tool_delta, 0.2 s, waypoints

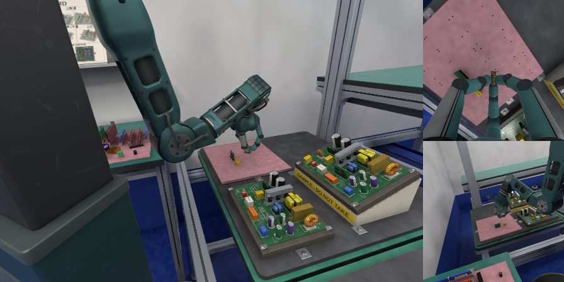R 118 319 649, 19 97 16, 57 3 -82, 7, tips 0 -13 152, 10 6 152, -9 5 152. Base. Camera 334, -3 40 92, 100 6 0

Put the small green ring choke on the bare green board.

R494507499500516474493t500505497i495495497m506496497 B500500500
